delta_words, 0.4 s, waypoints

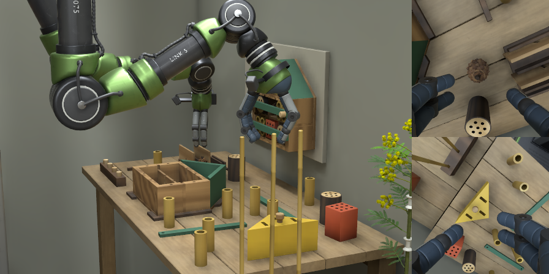R 122 294 1332, 0 100 0, -91 0 42, 40, tips 0 -29 145, 12 28 147, -12 28 147. L -14 434 1920, 0 100 0, 12 0 99, 61, tips 0 40 145, 12 -38 146, -12 -38 147. Base. Camera 555, 0 22 98, 100 1 0

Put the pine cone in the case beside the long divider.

R right 1 tipaway 0 open 1t500499500i500500500m500500500 L down 29 near 2 tipaway 0 open 1t500500500i500500500m500500500 B500500500
